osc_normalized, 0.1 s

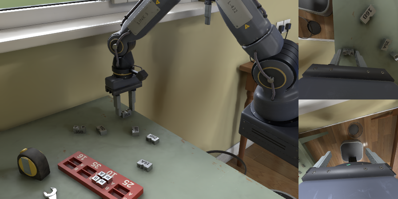R 443 41 255, 0 0 -100, 0 -100 0, 110. L 380 501 24, 0 0 -100, -12 99 0, 43. Camera -365 880 474, 76 -48 -45, -54 -84 -1

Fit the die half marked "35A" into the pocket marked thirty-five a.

[0.000, 0.000, 0.000, 0.000, 0.000, 0.000, -1.00, 0.000, 0.000, 0.000, 0.000, 0.000, 0.000, 0.56]
